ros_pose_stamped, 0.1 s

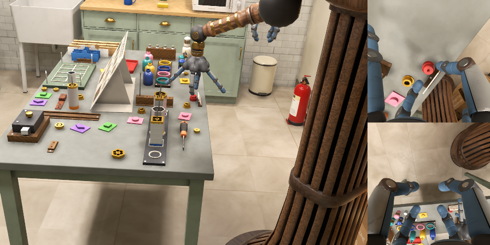R 603 -347 307, 0 0 -100, 0 100 0, 69, tips 0 -45 179, 44 0 179, 0 44 179, -44 0 179. L 700 -1 59, 0 0 -100, 60 -80 0, 51, tips 0 38 179, 142 0 161, 0 -33 178, -146 0 158. Base. Camera -680 1238 872, 67 -57 -48, -62 -78 6
right_pose: {position: {x: 0.6033, y: -0.3466, z: 0.3074}, orientation: {x: 0.000, y: -1.000, z: 0.000, w: 0.001}}
right_gripper: {position: 0.0692}
right_thumb: {thumb_x: 0.0000, thumb_y: -0.0445, thumb_z: 0.1792}
right_index: {index_x: 0.0444, index_y: 0.0000, index_z: 0.1788}
right_middle: {middle_x: 0.0000, middle_y: 0.0443, middle_z: 0.1787}
right_ring: {ring_x: -0.0443, ring_y: 0.0000, ring_z: 0.1788}
left_pose: {position: {x: 0.6996, y: -0.0005, z: 0.0593}, orientation: {x: 0.949, y: 0.314, z: 0.000, w: 0.002}}
left_gripper: {position: 0.0515}
left_thumb: {thumb_x: 0.0000, thumb_y: 0.0376, thumb_z: 0.1786}
left_index: {index_x: 0.1417, index_y: 0.0000, index_z: 0.1614}
left_middle: {middle_x: 0.0003, middle_y: -0.0335, middle_z: 0.1783}
left_ring: {ring_x: -0.1459, ring_y: 0.0000, ring_z: 0.1575}
base: {forward: 0.0000, left: 0.0000, turn_left: 0.000}

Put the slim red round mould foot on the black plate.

right_pose: {position: {x: 0.6033, y: -0.3465, z: 0.3075}, orientation: {x: 0.000, y: -1.000, z: 0.000, w: 0.000}}
right_gripper: {position: 0.0690}
right_thumb: {thumb_x: 0.0000, thumb_y: -0.0445, thumb_z: 0.1793}
right_index: {index_x: 0.0445, index_y: 0.0000, index_z: 0.1791}
right_middle: {middle_x: 0.0000, middle_y: 0.0450, middle_z: 0.1790}
right_ring: {ring_x: -0.0450, ring_y: 0.0000, ring_z: 0.1791}
left_pose: {position: {x: 0.6998, y: -0.0002, z: 0.0595}, orientation: {x: 0.950, y: 0.314, z: 0.000, w: 0.002}}
left_gripper: {position: 0.0511}
left_thumb: {thumb_x: 0.0000, thumb_y: 0.0374, thumb_z: 0.1785}
left_index: {index_x: 0.1455, index_y: 0.0000, index_z: 0.1581}
left_middle: {middle_x: 0.0003, middle_y: -0.0340, middle_z: 0.1782}
left_ring: {ring_x: -0.1458, ring_y: 0.0000, ring_z: 0.1582}
